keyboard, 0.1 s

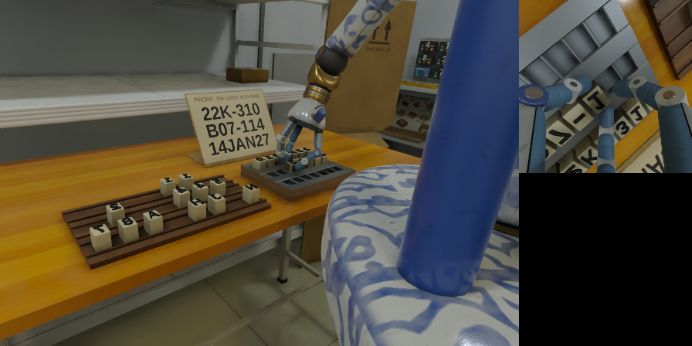R 84 262 753, -33 91 -24, -87 -20 45, 30, tips 0 -26 146, 16 9 144, -21 13 146. Base. Camera 315, 2 37 93, 100 -5 0

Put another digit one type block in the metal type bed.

> r7 z2
